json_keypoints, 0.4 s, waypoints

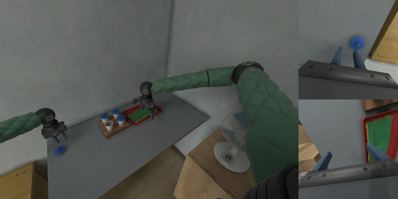R 737 -263 165, 1 0 -100, 97 23 0, 110. L 797 305 86, 0 0 -100, -23 97 -1, 32. Base. Camera 147 -33 743, 75 -31 -58, -38 -92 0
{"right": {"points": [736.5, -262.5, 285.0, 673.9, -277.4, 164.7, 800.3, -247.8, 165.3]}, "left": {"points": [796.4, 305.6, 206.2, 790.9, 330.4, 86.1, 802.7, 279.7, 86.4]}, "base": [0.0, 0.0, 0.000]}

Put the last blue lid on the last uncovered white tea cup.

{"right": {"points": [736.6, -262.7, 285.1, 674.0, -277.6, 164.8, 800.4, -248.0, 165.4]}, "left": {"points": [783.2, 339.1, 169.5, 777.6, 364.2, 49.4, 789.4, 313.5, 49.5]}}
